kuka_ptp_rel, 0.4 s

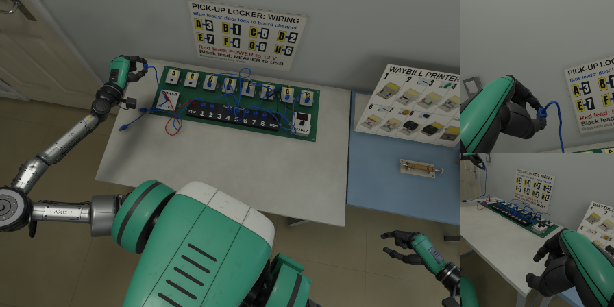R joints 113 112 -94 95 146 -88 -46, 328 -451 222, -12 55 -83, 75 59 29, 12, tips 15 28 124, 15 66 126, 6 44 74, -10 40 66, -21 39 60. L joints 62 134 -58 130 -6 -14 141, 460 485 321, 75 -8 -66, -63 -42 -66, 3, tips 13 -34 125, 16 -58 126, 7 -45 63, -10 -43 56, -22 -42 51. Torso joints 206. Base. Camera 107 -34 1061, 28 15 -95, 48 -88 0

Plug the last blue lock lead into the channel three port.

R: PTP_REL {A1 -0.01, A2 -0.02, A3 -0.04, A4 -0.06, A5 0.01, A6 -0.01, A7 -0.05}
R: GRIP(11.7)
L: PTP_REL {A1 21.40, A2 -4.02, A3 -8.35, A4 -8.39, A5 -10.45, A6 26.74, A7 -10.88}
L: GRIP(0.0)
